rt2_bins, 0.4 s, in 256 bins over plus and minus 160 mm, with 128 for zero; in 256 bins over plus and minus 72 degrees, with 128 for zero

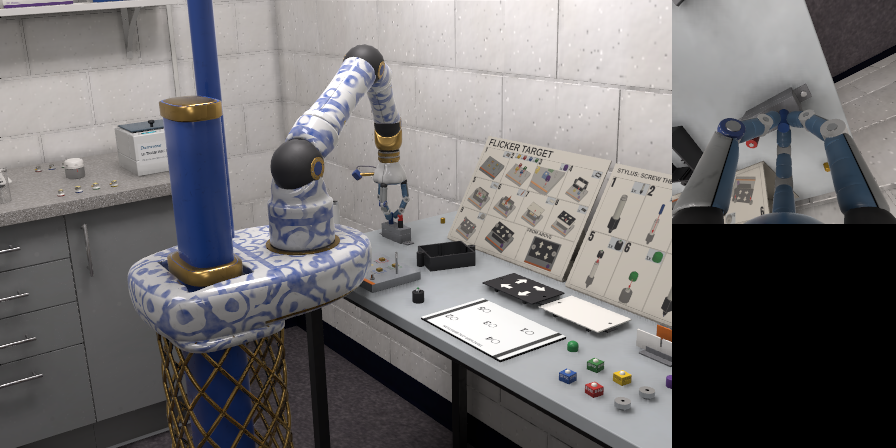R 507 319 69, -1 -1 -100, 86 51 -1, 10, tips 0 -13 147, 11 6 146, -11 6 147. Base. Camera -712 -1475 712, 48 83 -29, 86 -52 -5

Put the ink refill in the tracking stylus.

0 128 128 152 128 128 128 255 128 132 126 122 125 124 133 125 124 128 128 128
